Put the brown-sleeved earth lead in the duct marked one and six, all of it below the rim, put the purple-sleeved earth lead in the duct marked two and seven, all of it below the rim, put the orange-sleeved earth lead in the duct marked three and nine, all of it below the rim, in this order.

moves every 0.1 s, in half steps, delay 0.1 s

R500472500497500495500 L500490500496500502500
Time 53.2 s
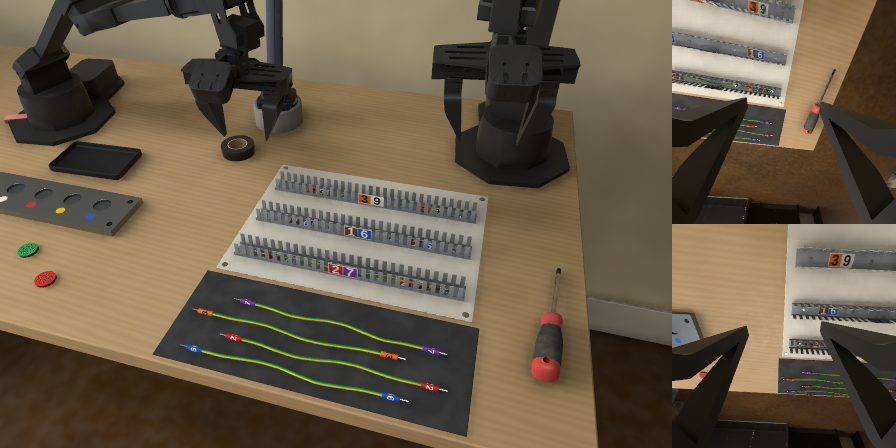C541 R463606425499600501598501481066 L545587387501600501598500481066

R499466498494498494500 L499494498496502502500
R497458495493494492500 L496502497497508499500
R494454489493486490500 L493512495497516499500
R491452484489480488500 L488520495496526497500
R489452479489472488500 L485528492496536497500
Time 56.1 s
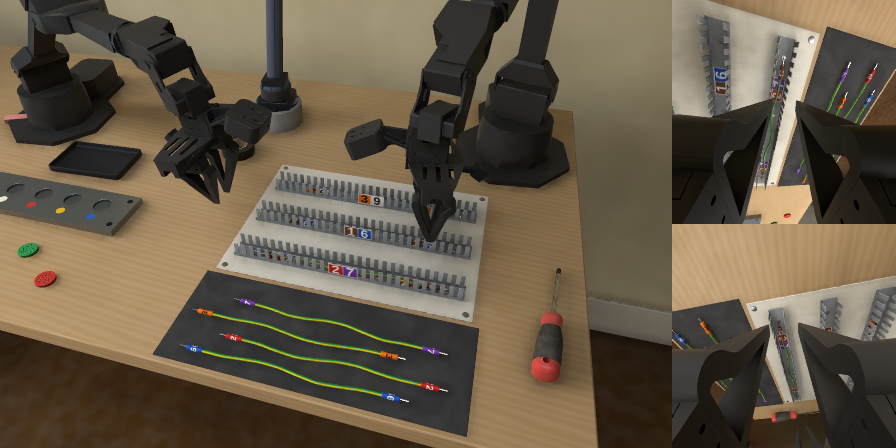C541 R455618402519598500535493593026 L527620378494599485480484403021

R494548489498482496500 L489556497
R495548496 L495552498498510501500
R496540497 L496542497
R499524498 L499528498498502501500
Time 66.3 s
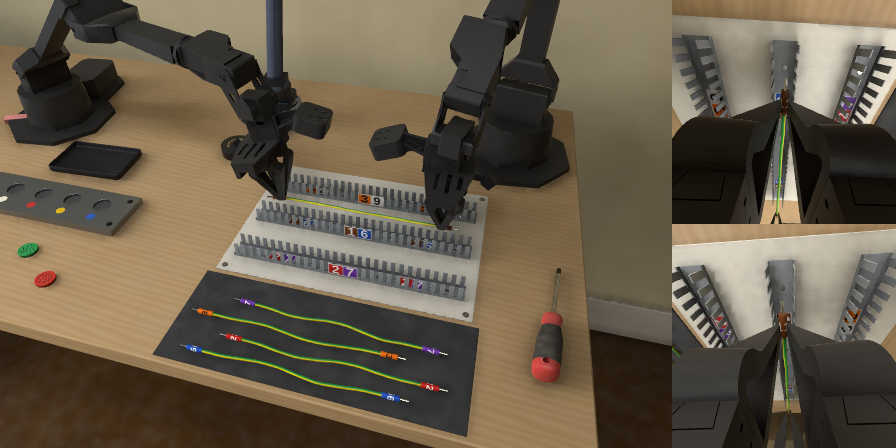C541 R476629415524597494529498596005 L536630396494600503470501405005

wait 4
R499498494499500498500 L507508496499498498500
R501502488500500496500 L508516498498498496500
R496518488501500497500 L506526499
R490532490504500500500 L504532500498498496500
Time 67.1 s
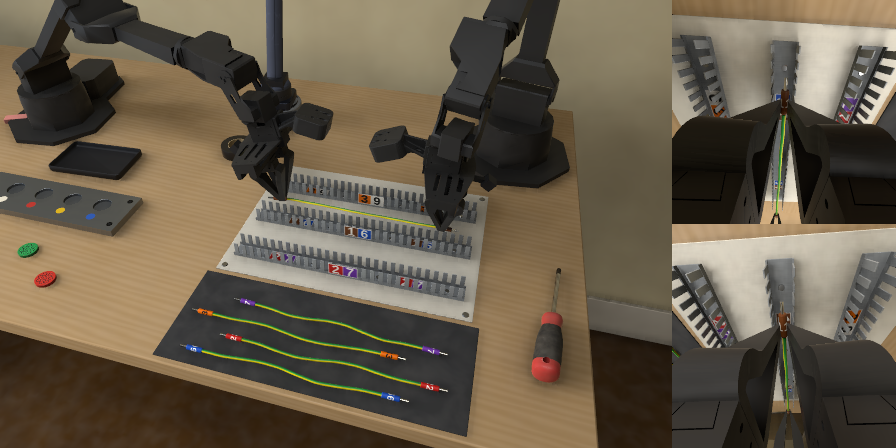C541 R477630415525597495529498596005 L536632397494600503471501404005

R489534492 L501530502
R490528494 L498526501
R493518495 L496518502
L498512501
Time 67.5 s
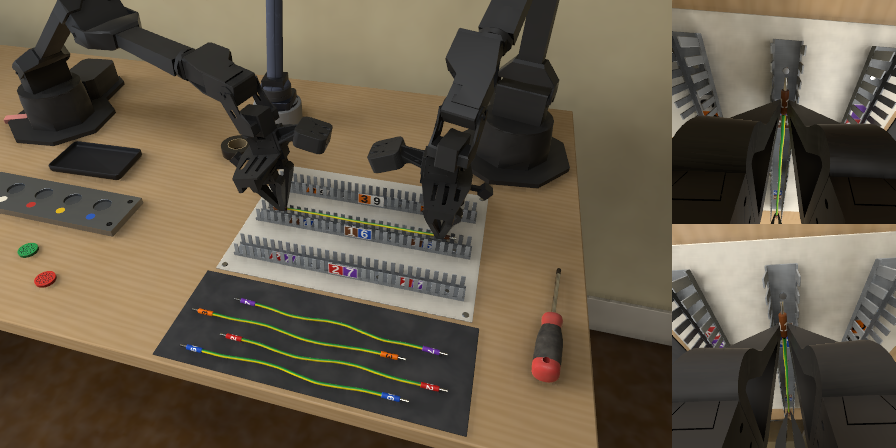C541 R476635415524597497529496596005 L535636397495600503471501404005

R495502496
L502504499
R497496495
hold
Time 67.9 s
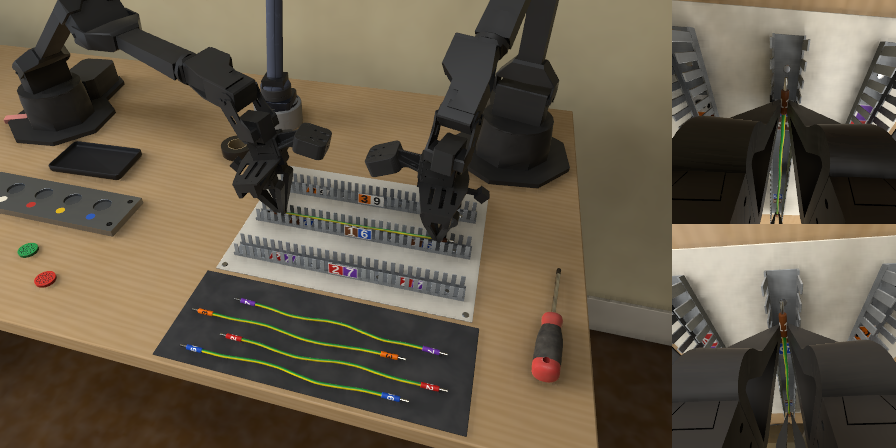C541 R476636415524597497529496596005 L535637397495600503471501404005

R497494495500502500510 L502500499500500500510
R497494495500502500504 L504500498500500500504
R498488492497502499500 L501496497
R502456492495502496500 L500480496496500502500
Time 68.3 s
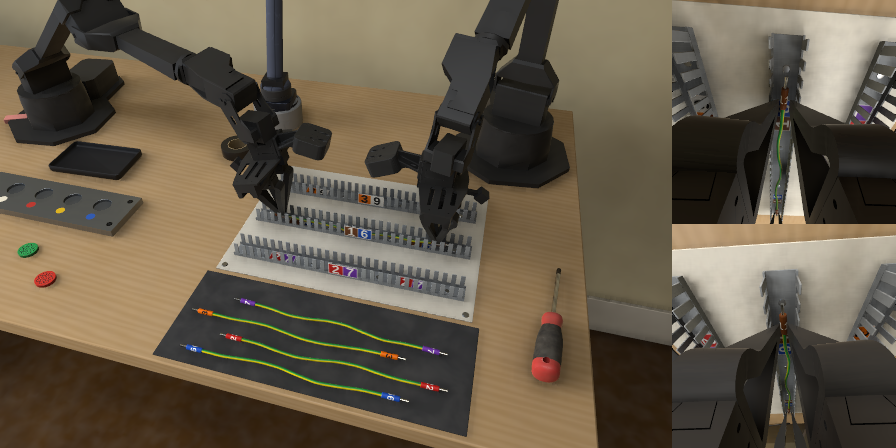C541 R476636415524597497529495596007 L535637397495600502471501404008

R507416492492502493500 L497458490495500503500
R510380493491502491500 L495428487493500504500
R511350487489500488500 L492402481
R503350460484504479500 L486404453494500506500
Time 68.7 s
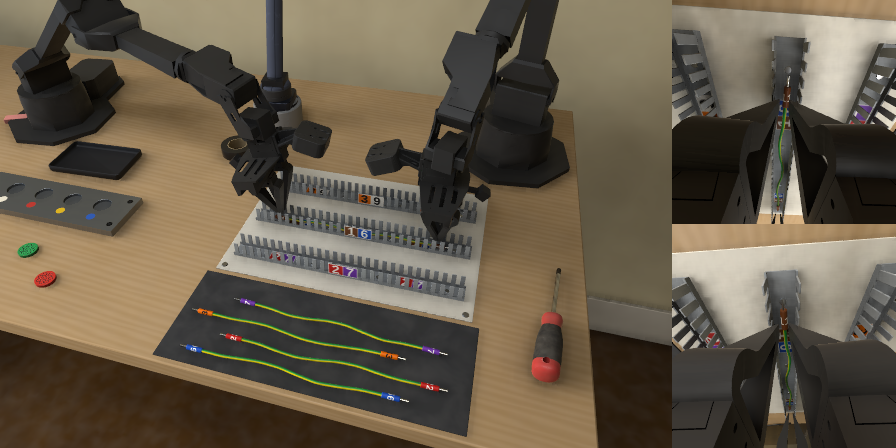C541 R476631415523597497530496595008 L535632397496600503471502404008

R492364427482506471517 L481426422496500505517
R480388395478512464500 L478452392498502505500
R475406373477514458500 L475480375500502504500
R476432363476516456500 L476494367502504504500
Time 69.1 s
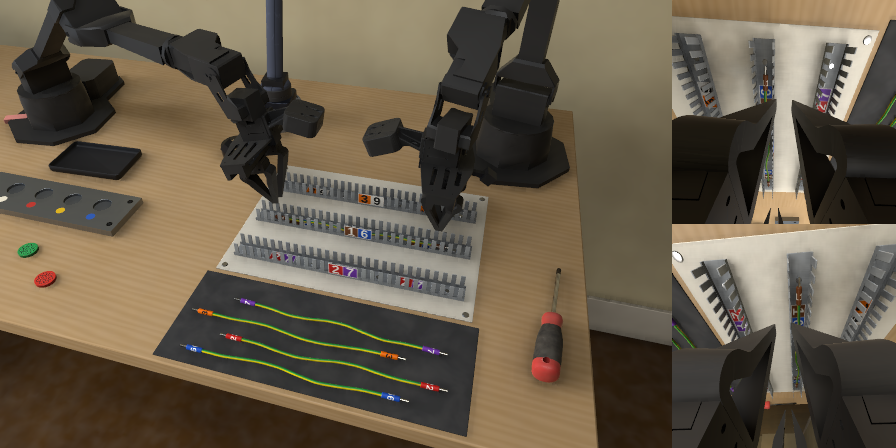C541 R474624406531595492532497595024 L532623386494600502470500405023

R476456363478516460500 L477496365500502504500
R476466363479516461500 L478496366500502504500
R479482368480516463500 L479494368500502504500
R480496379482514467500 L480500379
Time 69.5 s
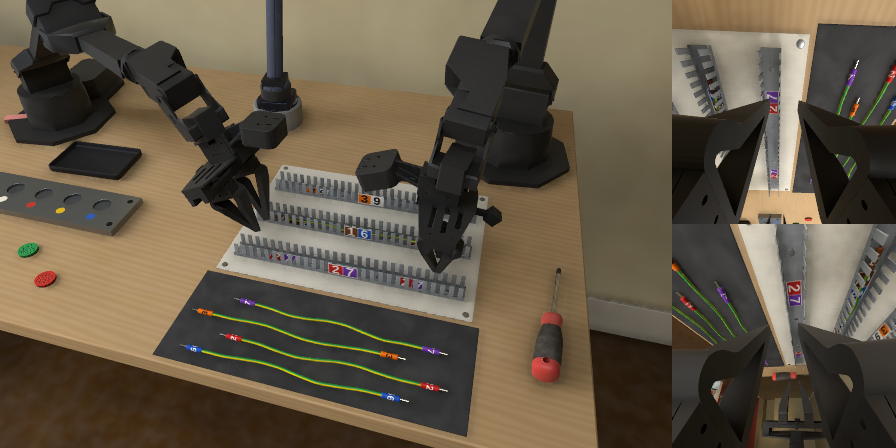C541 R470621386548586480539499592025 L529624367493600504468501405025

R484500395484514470500 L482506391498502505500
R488516423 L487518416
R492530452492506486500 L491526441496502505500
R496532475 L496530468496500502500
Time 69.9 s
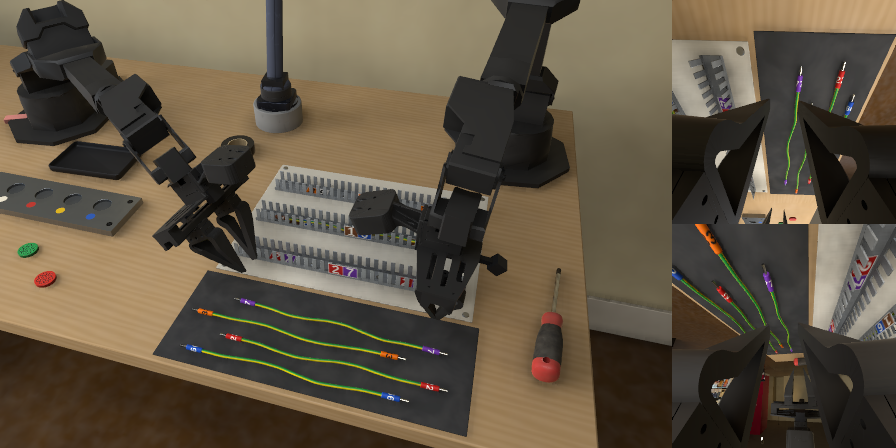C541 R467625371557578472545499589025 L527627352491600504467501406025

R498522488497502495500 L499528485498500501500
R498516496 L499518494
R499506498 L501510497
hold
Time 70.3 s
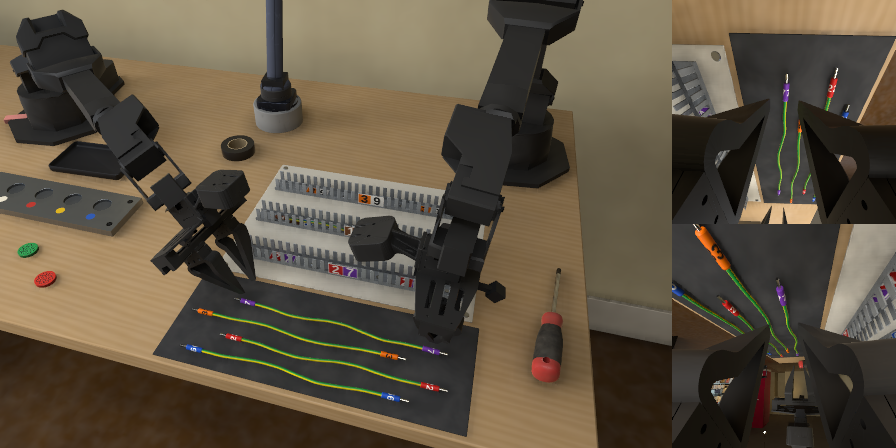C541 R467631370558577471545499589025 L527632350491600505467501406025

L501500497
hold
hold
R501466493493500495500 L496504497498502501500
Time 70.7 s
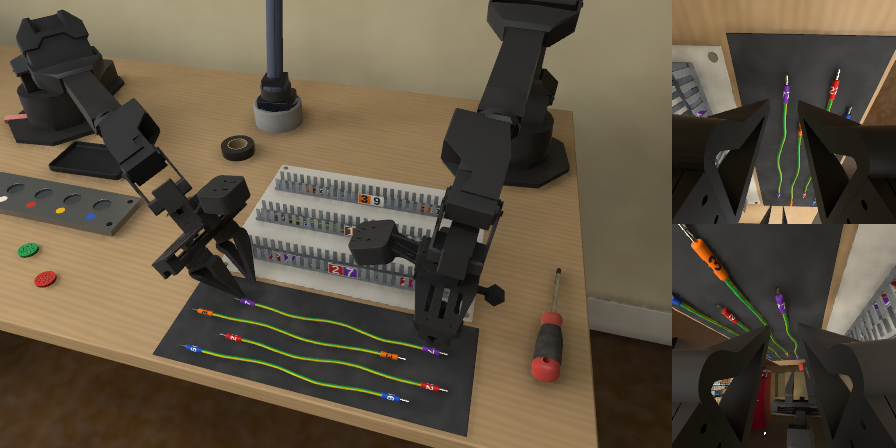C541 R467632370558577471546499589025 L527633350491600505467501406025

R500456491489500492500 L493512499
R498478492492500493500 L490526499
R496498493 L491536500
R498502492494502494500 L493538499498502501500
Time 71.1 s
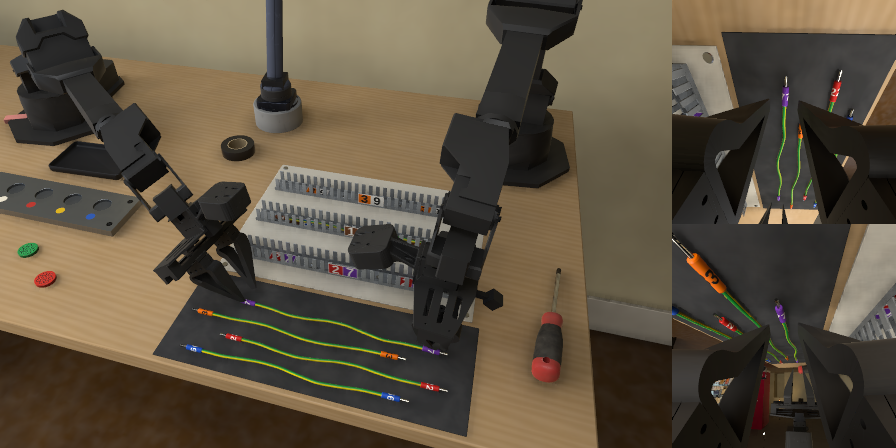C541 R466637370558576472545499589025 L526636350492600505466501406025

R500500491495502496500 L496532500
R501498493 L496520500
R500500496 L496510500
R500500496 L496508500
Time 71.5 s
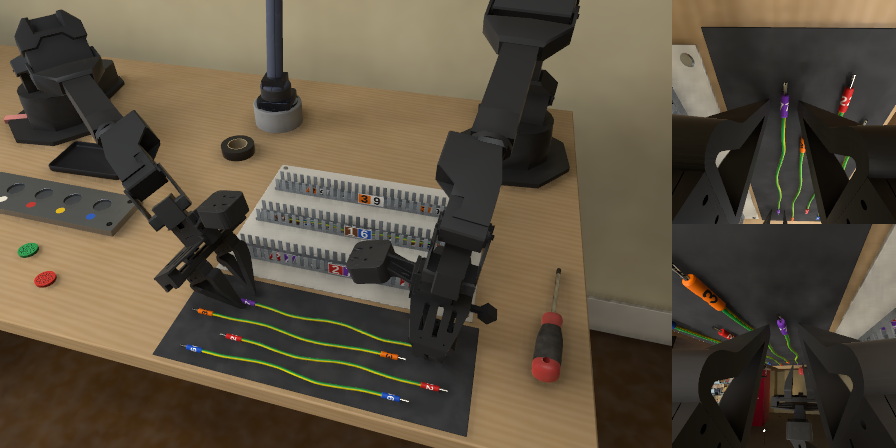C541 R466638370559575470545500589026 L526640349492600504466501406024

R501500497497500499474 L496508500500502500476
hold
hold
hold
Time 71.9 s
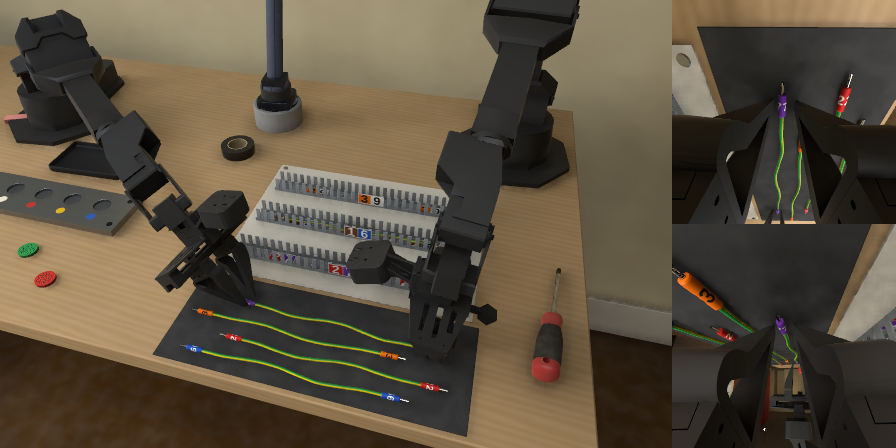C541 R466638370559575470545499589007 L526640349491600503465500406011

hold
hold
R495500496
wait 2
R500454491494500497500 L494472497496500502500
R504408486490500494500 L491436491493500504500
R506368485 L493398490
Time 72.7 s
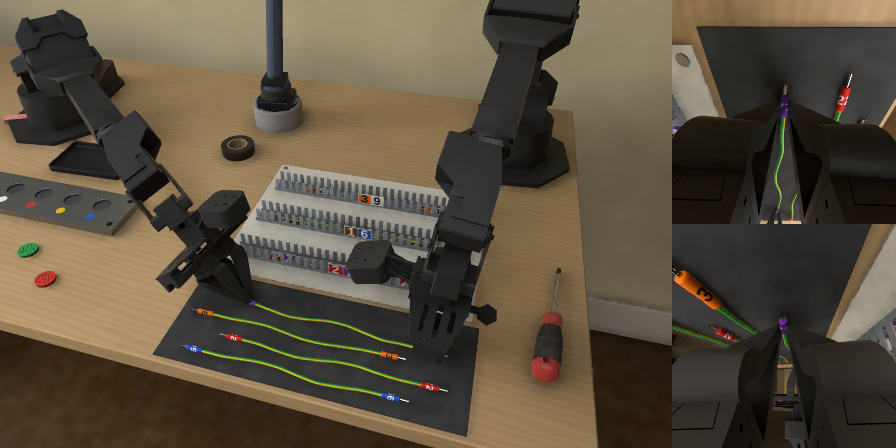C541 R467638370559575470545500589005 L526640349491600504465501406005

R506332490489498492500 L495366491488498504500
R510318515490492499500 L500354516488498502500
R515322544493486504500 L506368549488498502500
R519348578499482512500 L512400585489496501500
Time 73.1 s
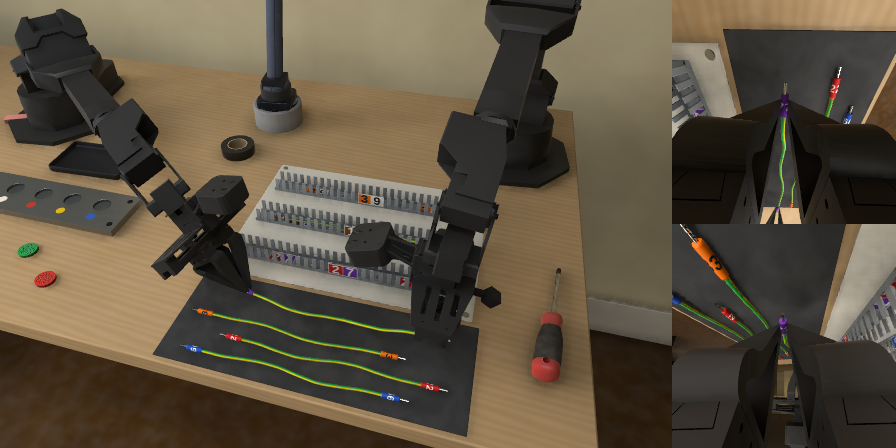C541 R466628371558577473544499590005 L526629351492600504467501406005

R521386602503480519500 L517432607491496500500
R519418606507480521500 L519456610489494501500
R513442600506482519500 L518474601489496501500
R510458574503486514500 L512490577489496501500
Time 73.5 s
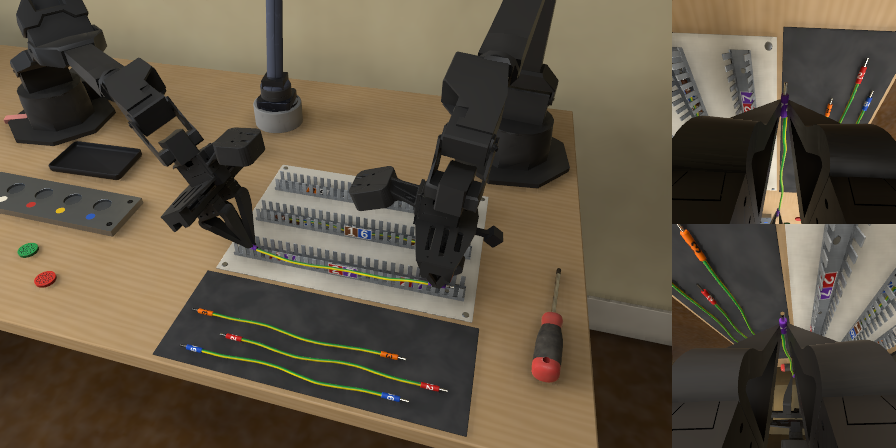C541 R469622385550585484534498594005 L529623366494600503469501405005

R508470548498490508500 L508506553491498500500
R505488527497494504500 L506518528496500500500
R503502514498498501500 L505526513497500499500
R504498503 L505520504500500500500
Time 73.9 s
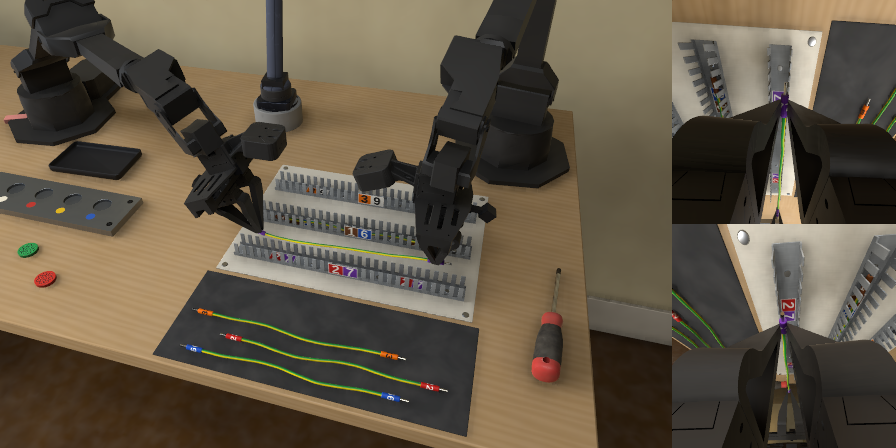C541 R470628394543590490529496596005 L530627376495600502470501405005

R502492499 L503516501
hold
hold
R503472496
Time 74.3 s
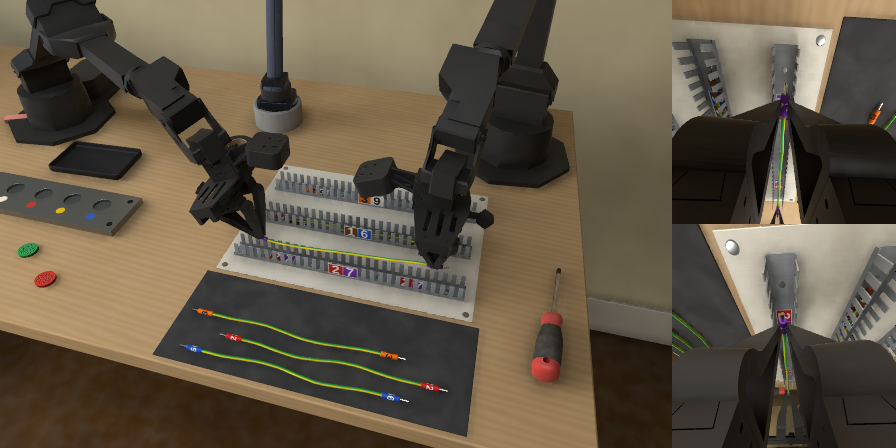C541 R470630395543590490530496595005 L530630376495600503470501405005

hold
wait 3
R502478495498500496500 L505508497
R502486495 L507518496500498500500
R501494493 L509530495
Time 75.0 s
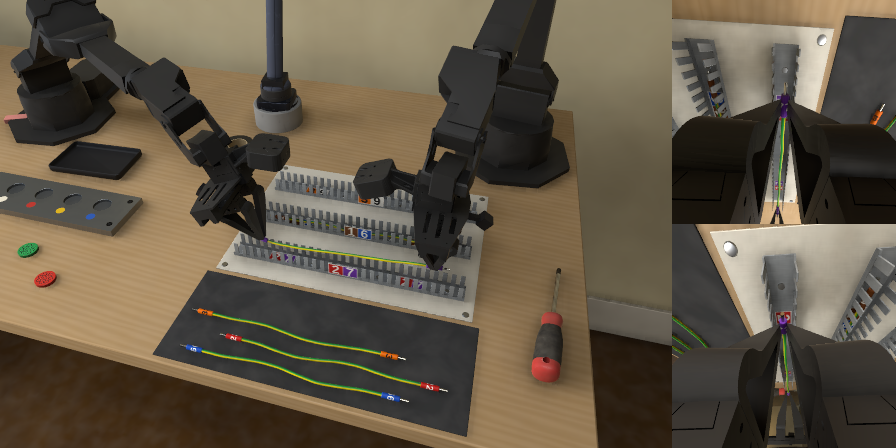C541 R470630395543590490529496595005 L530631376495600503470501405005

R498504492 L507536496
R498508492 L503534496498498501500
R496510493 L497526499
R497506495 L496516500498498501500
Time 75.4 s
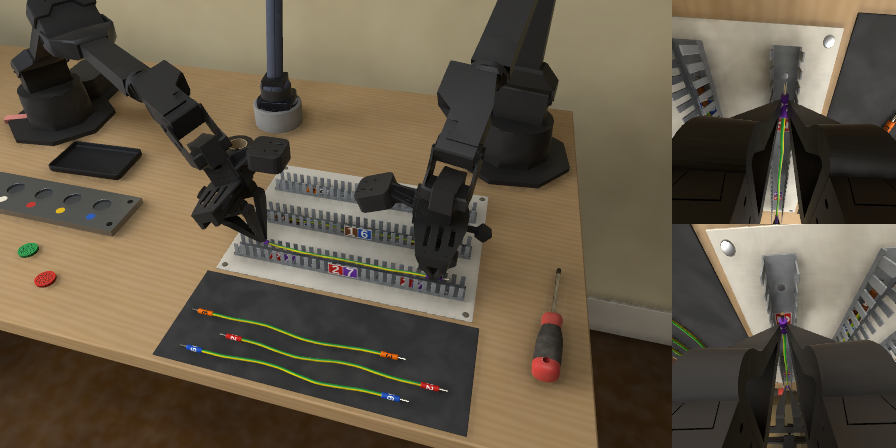C541 R470633395543590490529496596005 L530636376494600503471501404005

L494508501
R497498495
hold
hold
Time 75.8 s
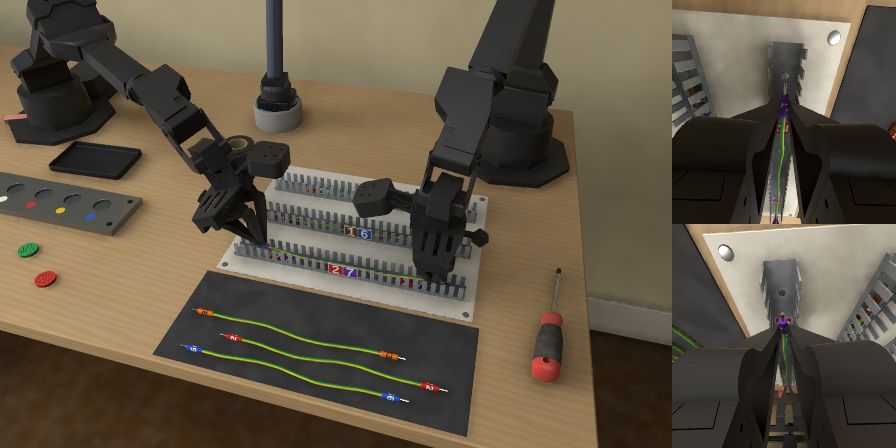C541 R470634394543590490529496596005 L530637376494600503471501404005

hold
hold
R500492496499500498510 L499498498500500500510
R500492496499500498504 L499498498500500500504
R500484496 L499494498498500501500
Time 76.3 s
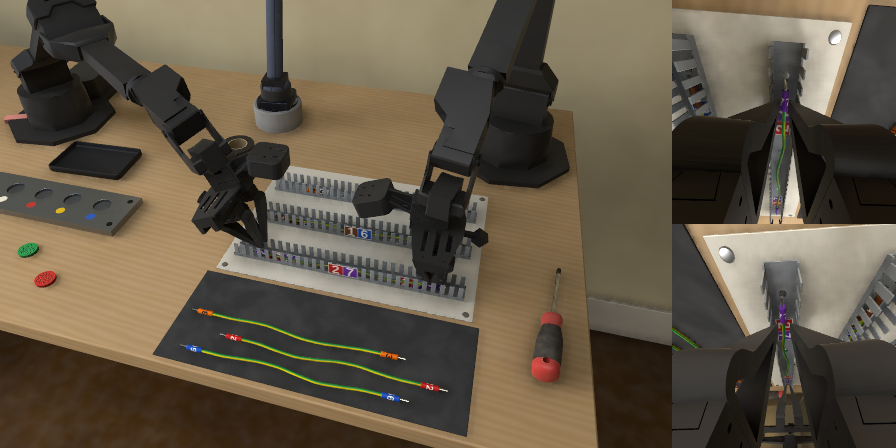C541 R470634395543590490529496596014 L530637376495600503471501404007

R502448492493500495500 L497472495495500503500
R505406488489502492500 L495444491493500504500
R503368485488502491500 L493410488491500505500
R497340474486504487500 L489382479
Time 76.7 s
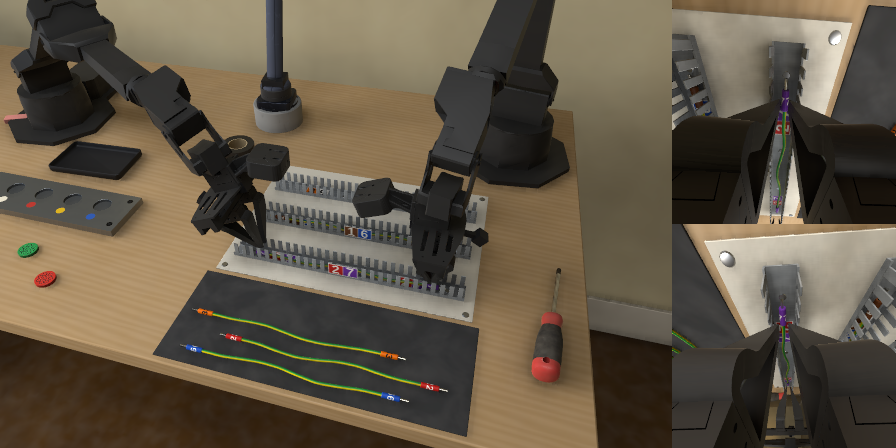C541 R469633394542590491530496595008 L530635377495600504471502404008

R480356447484506483500 L471394447492500507500
R458392414482512483517 L455424417496500505517
R439424387481514481500 L443456390498498505500
R433442375480516479500 L438486381502498504500
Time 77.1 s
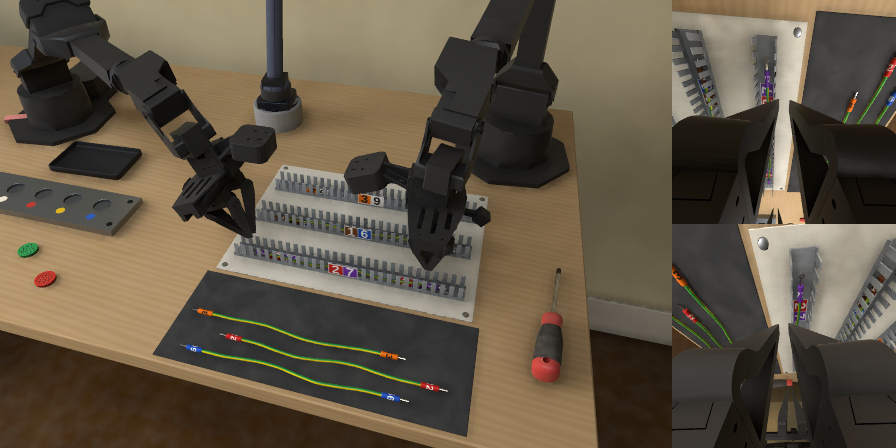C541 R464623386545588485533499594017 L525623367493600502471500404018

R433460377480516479500 L439498383502498504500
R440486389484516483500 L442506393500498504500
R453514416489512488500 L454516416
R467532443493508492500 L465528439498500505500
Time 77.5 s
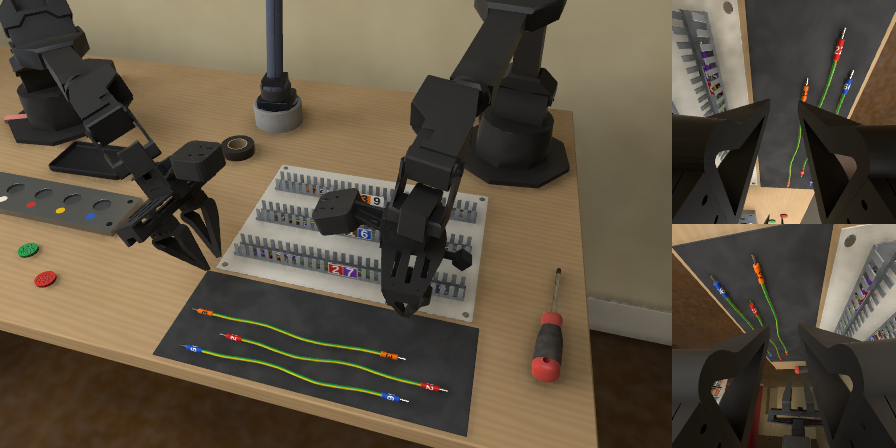C541 R455622369550583476541502591025 L516625351492600504472501404025

R482534467 L479532466
R493530483 L491530484499500503500
R496520493499502498500 L496520493
R500508496 L500512496498500501500
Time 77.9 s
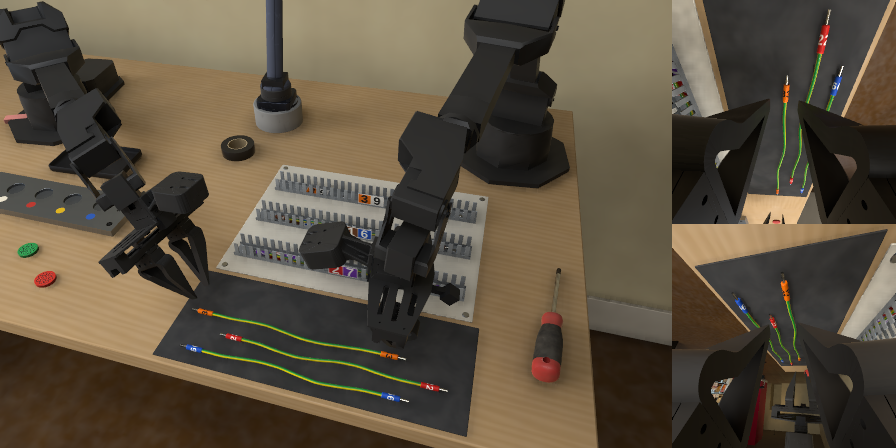C541 R452629365551582474542503591025 L514632348491600504472502404025

hold
R500494496
hold
hold
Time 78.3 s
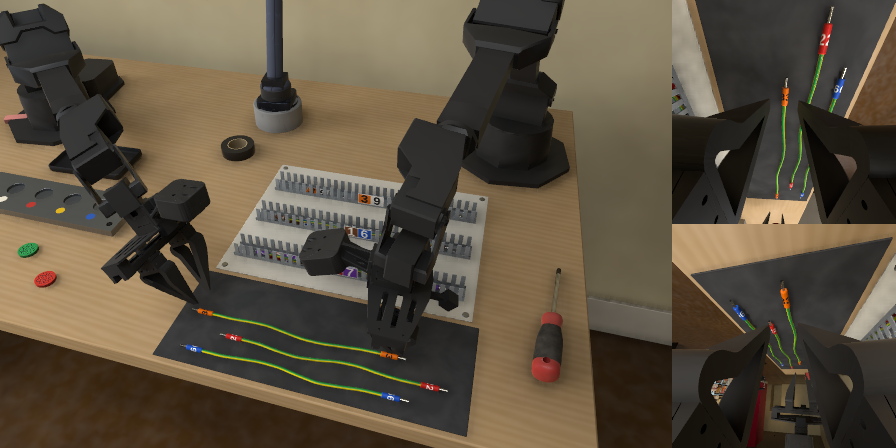C541 R452630366551582474542503591025 L514633348492600505472502404025

R499472494493500495500 L493502499498504501500
R501464493490500494500 L485512501496506502500
R499490494493500495500 L483526502
R499514494495500496500 L485536501
R499522494 L489536501
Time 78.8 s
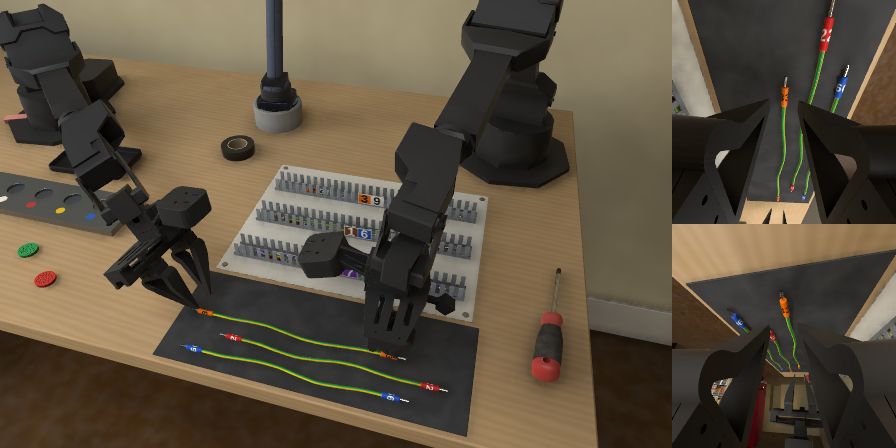C541 R452634366551582474542503591025 L512636348491600504470501405025

R499528494 L494530501
R500526496499502498500 L496518500
R500516496 L496510500
R500504496
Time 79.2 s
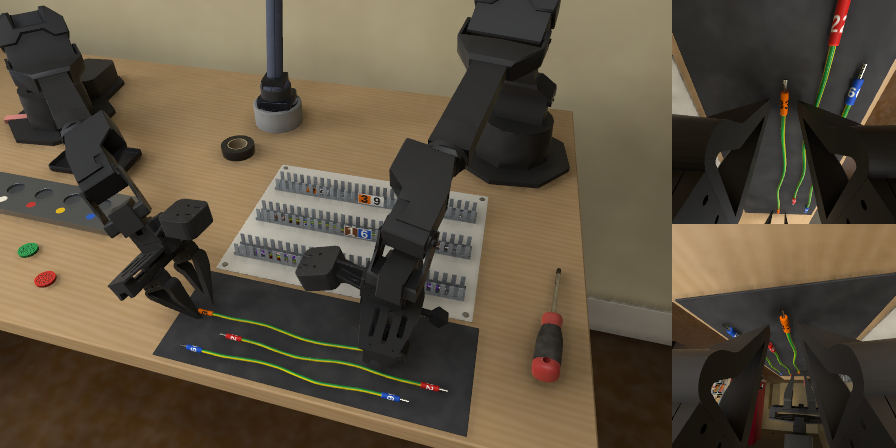C541 R452638365552581474542503591026 L512640348491600504469501405024

R500504496499502498474 L496506500500502500476
hold
hold
R498504496
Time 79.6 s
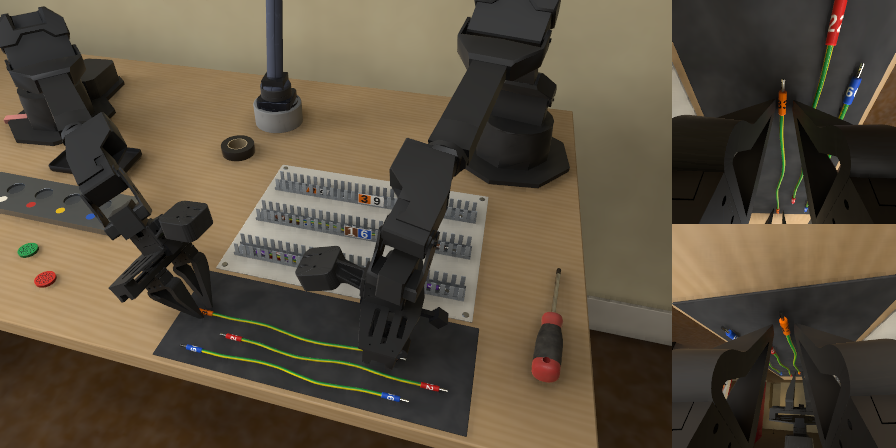C541 R452638366552581474542503591010 L512640348491600503469500405007

R495504496498500501500
R496504497
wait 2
R501456493495500498500 L493466495497500504500
R504408491491500496500 L490426490494500506500
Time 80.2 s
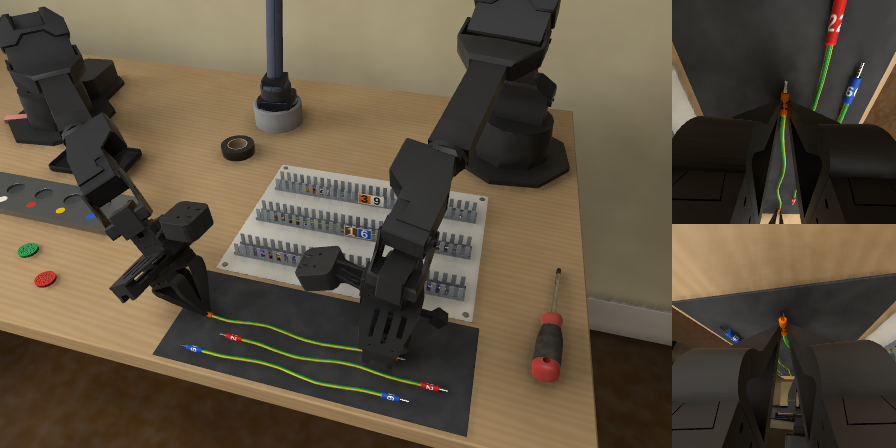C541 R452638365552581473542503591005 L512640348491600504469501405005

R501364490488498495500 L491386487492498507500
R503328494 L496356488489498506500
R514320522488494495500 L511352517
R529334557490490499500 L526366552487500505500
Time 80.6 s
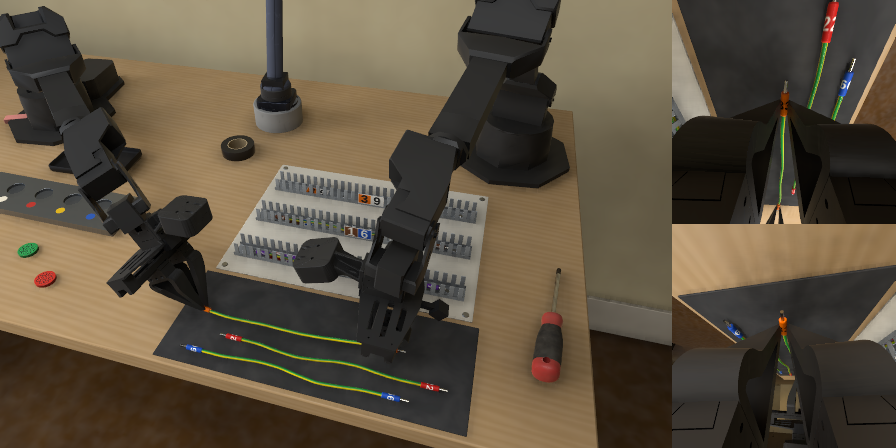C541 R452630366551582475541502591005 L512630348491599505470502405005

R548368592494490501500 L542402586488500502500
R558404616497490504500 L552434608
R561426626498494505500 L555458618
R560434629498494505500 L556468624
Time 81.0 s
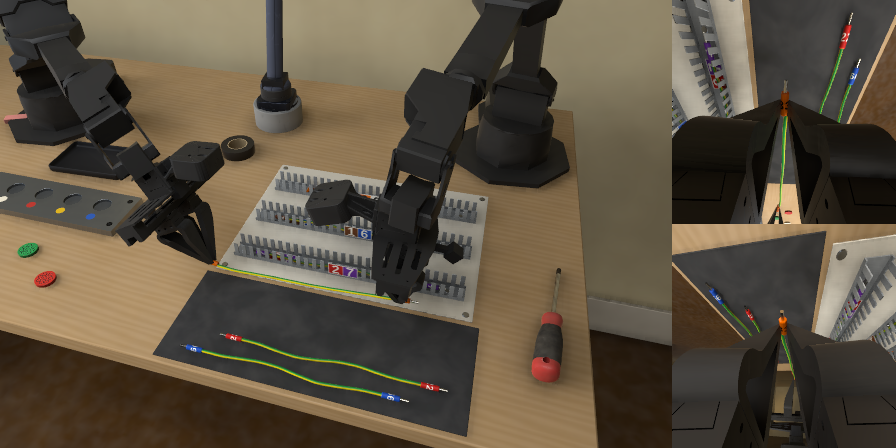C541 R458622379549585479537502593005 L518623361492600503469501405005

R559434627497494504500 L557474626492500502500
R559434627497494504500 L558478628
R559436627497494504500 L560480629
R560438629500494504500 L560482629492498502500
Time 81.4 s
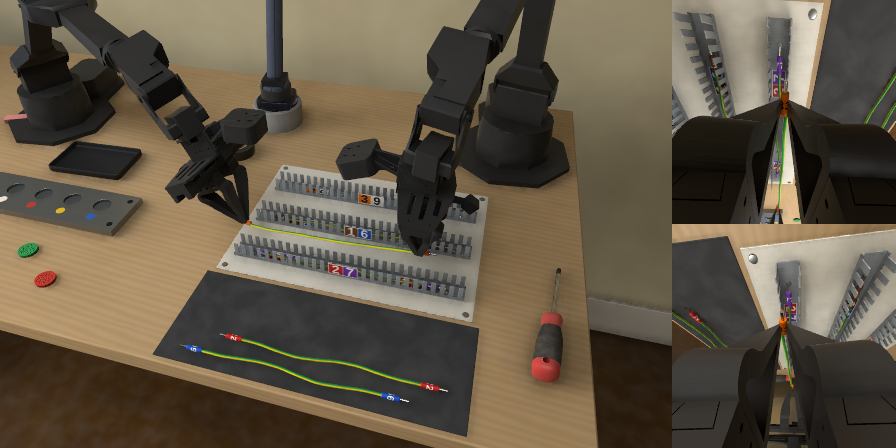C541 R467622399544588484534500594005 L526623381493600503469501405005

R559440630500494504500 L563482630
R556446629501494506500 L562484628493500499500
R553460619501494506500 L558490621
R551478607504494507500 L552498608
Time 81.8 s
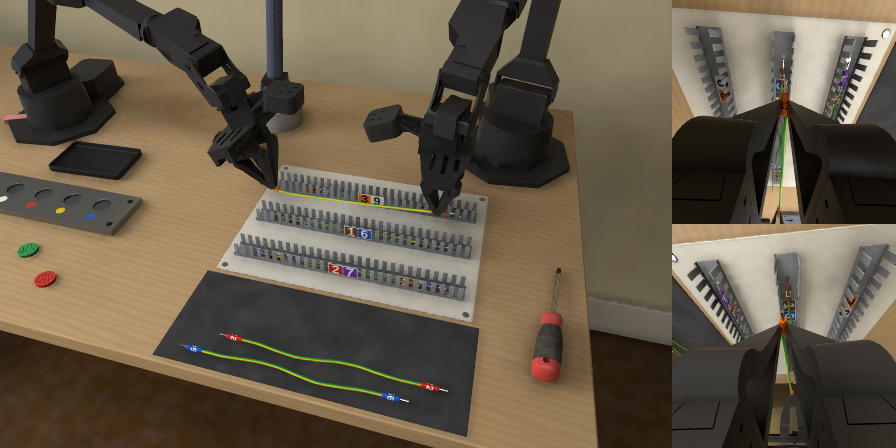C541 R477622422538592489532499595005 L537622404494600502470500405005

R539500586503496505500 L541514585
R529518562502496504500 L531526561
R517528536 L521534534497500499500
R506536519 L511534517499502498500
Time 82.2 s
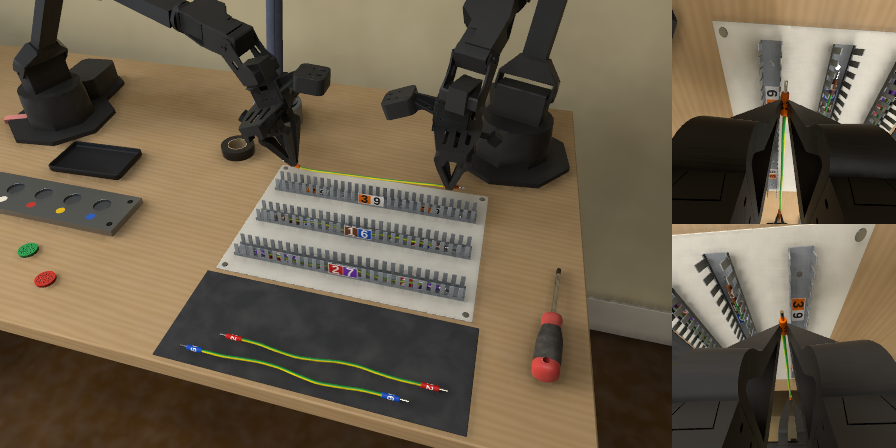C541 R482624433535593491530497595005 L542626415494600502470500405005

R502526508 L506526506
R499516503 L504520503502502499500
hold
L504508500
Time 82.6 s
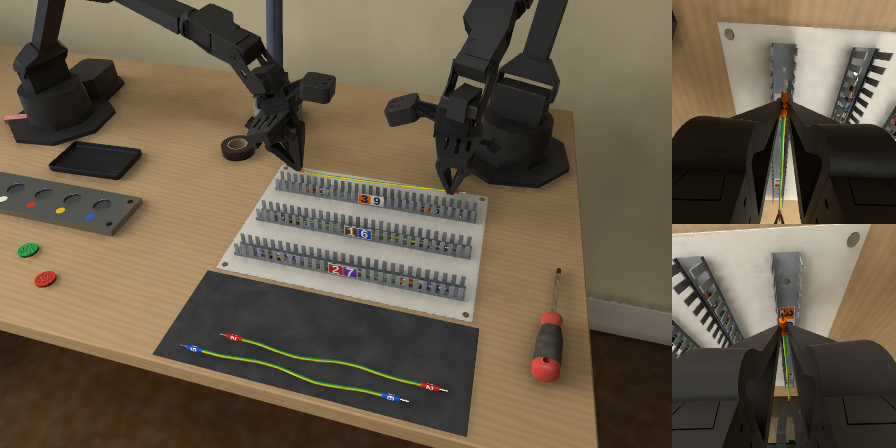C541 R482628434535593492529497596005 L542630417494600502469500405005

hold
hold
L504502498
hold
hold
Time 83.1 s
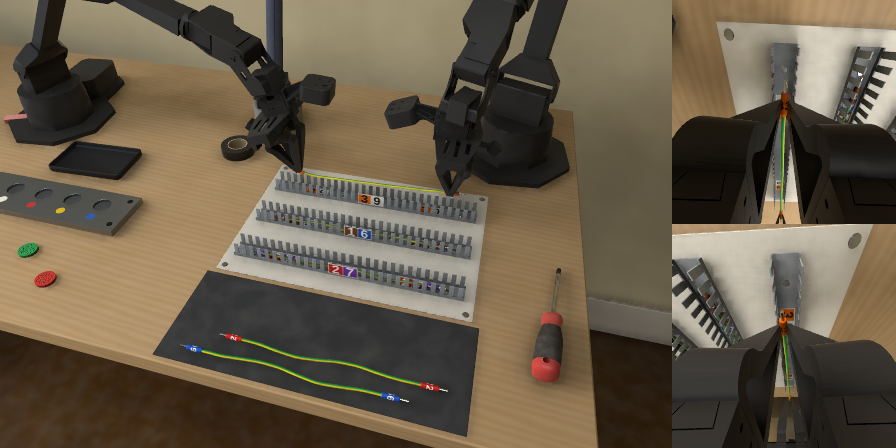C541 R482629434535593492529498596005 L542630417494600503469501405005

R502500499501500502500 L505508497499496498500
R504504498501502502500 L508518498499494498500
R502516499502502504500 L508528498
R501524502502502504500 L508536498501494497500
R501524502 L504534498
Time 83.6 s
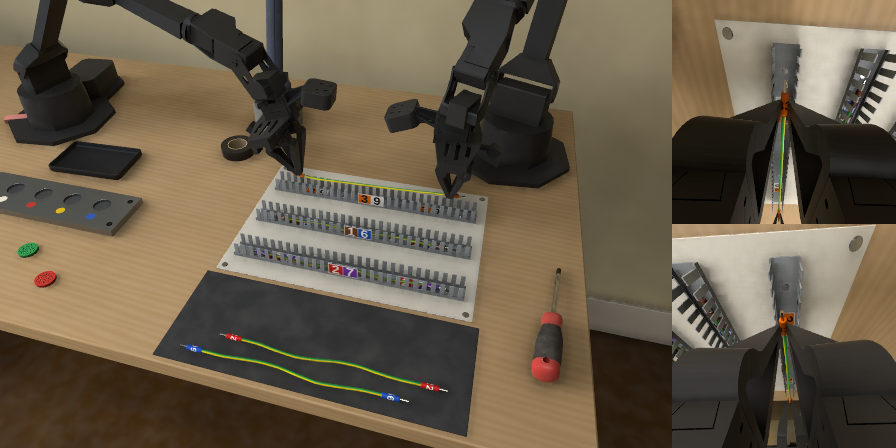C541 R482631435533594493530497595005 L542633417494600503471501404005

R500520500 L501528497
R499512498 L499520498
L497514499
L498508501
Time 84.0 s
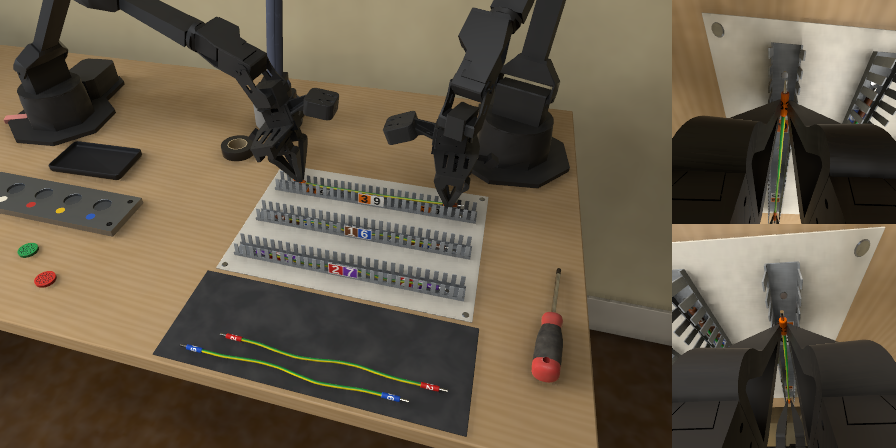C541 R482635435532594493530497595005 L542637417495600503473501404005

R499500498
hold
hold
hold
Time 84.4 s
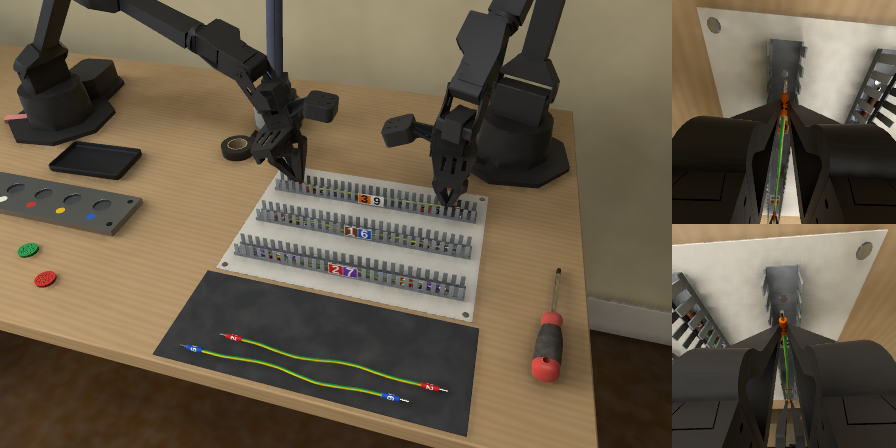C541 R482636435532594493530496595005 L542637417495600503473502404005

R499496498500500500510 L502502499500502500510
R499496498500500500504 L502502499500502500504
R501484497499500498500 L501496497498502501500
R504448491494500494500 L498478492494502501500
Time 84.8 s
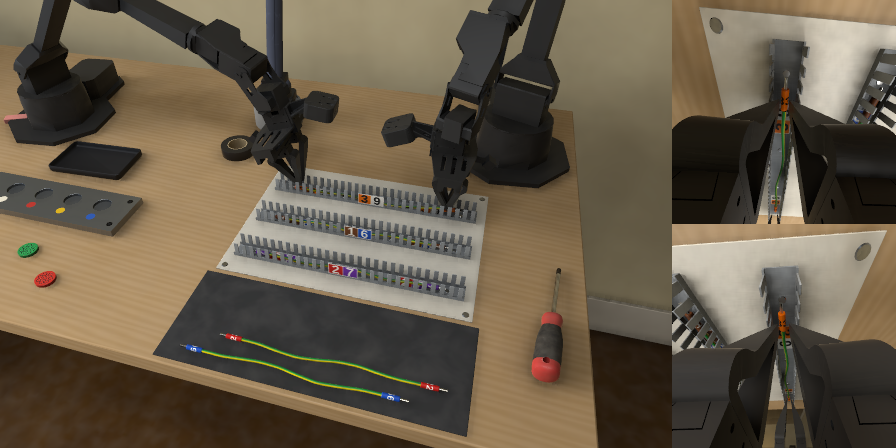C541 R482636435532595494530496595009 L542637417495600504472502404008

R507410487493500492500 L498452488493500504500
R503370485493500490500 L500418487491502505500
R492338486493502490500 L508392485491502509500
R466326496494502497500 L532382476493502513500
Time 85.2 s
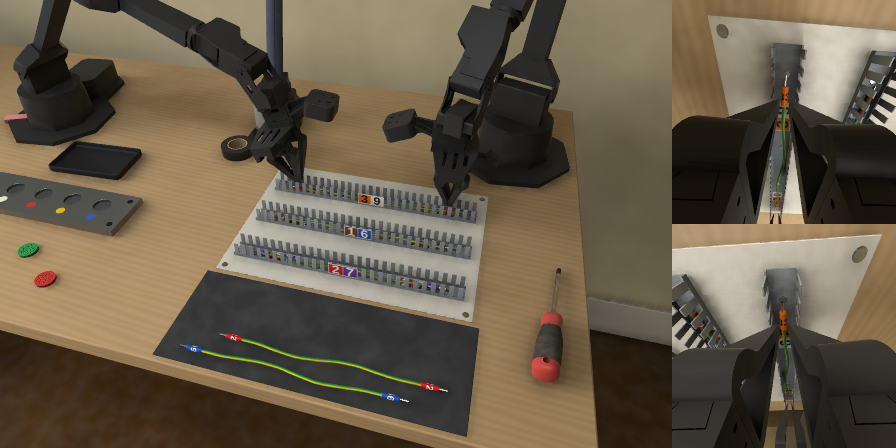C541 R481632435530595494530496595008 L542632417495600503472501404008

R438336506496502502540 L556386470498500517540
R423356512499500507540 L571398464500498521540
R417378515499500507540 L574414465500496521540
R426398515499498507540 L567430468499496519540
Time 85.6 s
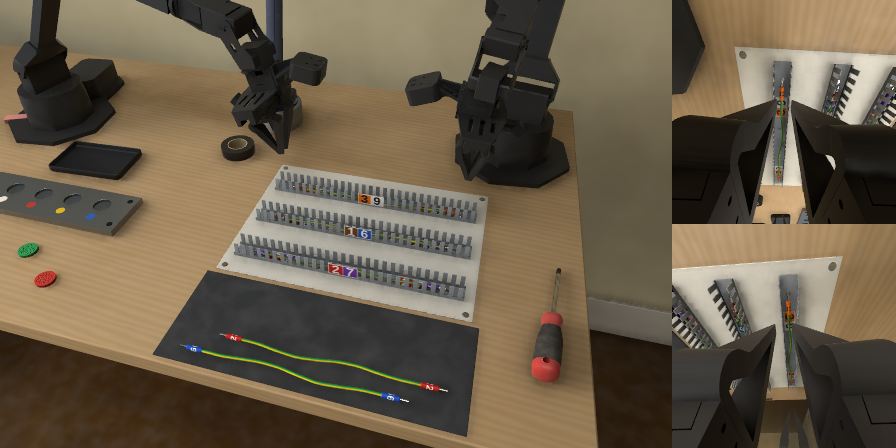C541 R473616436525597495531497595024 L551617413488599504470500405022

R440410512498498505538 L555444475497496515540
R456422508 L540456481
R469434505496500497500 L526466486
R480442502 L515474490496498505500
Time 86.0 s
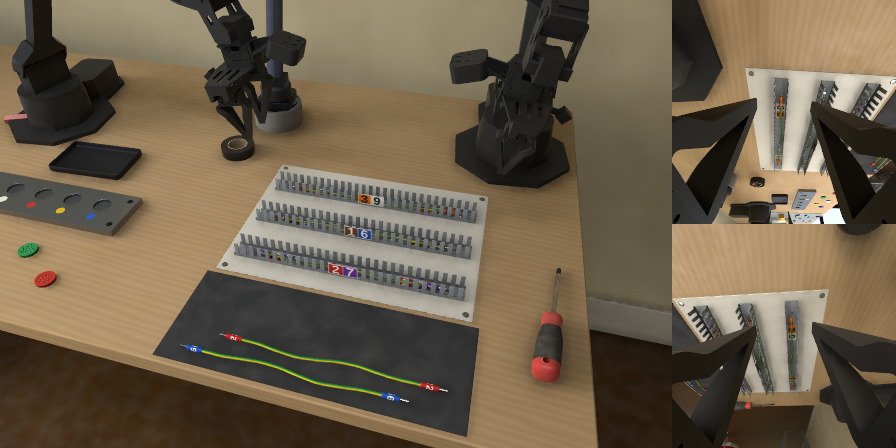C541 R464610438518598497530497595060 L559611410482598506471500404058

R488448502494500494500
hold
hold
R496452500
